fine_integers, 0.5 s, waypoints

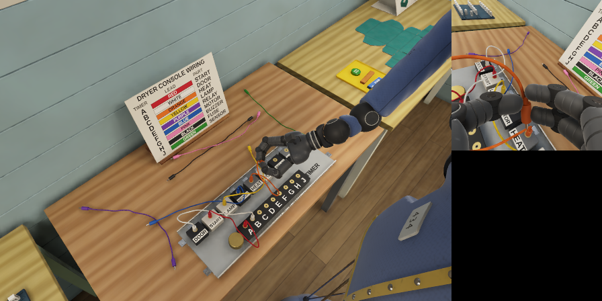R 503 -301 206, 71 48 -51, 61 -79 12, 5, tips 0 -16 159, 15 7 161, -15 15 161. Base. Camera 307 243 1031, 31 -52 -80, -87 -49 -2
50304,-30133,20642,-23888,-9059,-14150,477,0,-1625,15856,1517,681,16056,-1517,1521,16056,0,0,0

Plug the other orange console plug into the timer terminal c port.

43533,-24647,17017,-20934,-4860,-17581,0,0,-1060,15624,1517,224,15778,-1517,926,15764,-5,-7,-4
